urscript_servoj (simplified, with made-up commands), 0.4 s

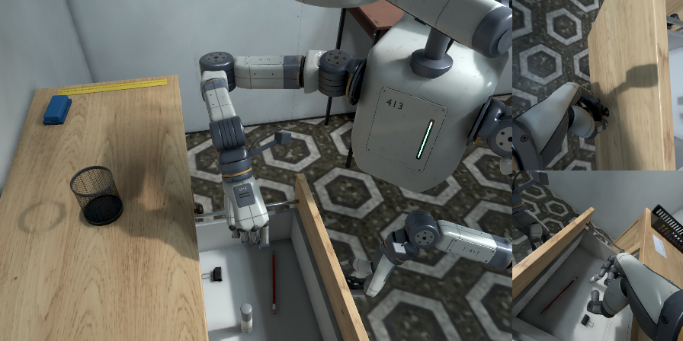R joints 78 67 -74 114 94 -64 -1, 408 -162 224, -12 2 -99, 66 75 -7, 17, tips 17 24 106, 17 69 108, 6 43 74, -10 40 66, -22 39 60. L joints 15 42 -59 132 17 -68 149, 328 -5 84, 18 -87 -47, -50 -49 71, 20, tips 17 -28 124, 22 -63 126, 3 -64 126, -12 -56 122, -28 -58 109. Torso joints 390. Camera 830 117 909, -59 -40 -71, -56 83 0
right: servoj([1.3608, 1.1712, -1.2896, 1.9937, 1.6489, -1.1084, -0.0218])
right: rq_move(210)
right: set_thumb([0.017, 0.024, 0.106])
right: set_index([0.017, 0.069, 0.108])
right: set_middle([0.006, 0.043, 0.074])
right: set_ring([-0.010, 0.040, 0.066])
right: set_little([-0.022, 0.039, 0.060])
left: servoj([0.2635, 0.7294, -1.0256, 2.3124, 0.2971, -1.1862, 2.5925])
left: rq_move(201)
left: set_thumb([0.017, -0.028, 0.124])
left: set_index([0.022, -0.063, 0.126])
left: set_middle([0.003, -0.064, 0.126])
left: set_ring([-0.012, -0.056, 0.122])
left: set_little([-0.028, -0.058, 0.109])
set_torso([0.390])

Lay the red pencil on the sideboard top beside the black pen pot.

right: servoj([1.3071, 1.1035, -1.2700, 1.8622, 1.8249, -1.1738, -0.4227])
right: rq_move(209)
right: set_index([0.017, 0.070, 0.108])
right: set_middle([0.006, 0.044, 0.074])
right: set_little([-0.021, 0.039, 0.060])
left: servoj([0.2572, 0.7402, -1.0231, 2.3196, 0.2994, -1.1887, 2.5973])
left: rq_move(239)
left: set_thumb([0.019, -0.055, 0.114])
left: set_index([0.020, -0.046, 0.120])
left: set_middle([0.004, -0.054, 0.122])
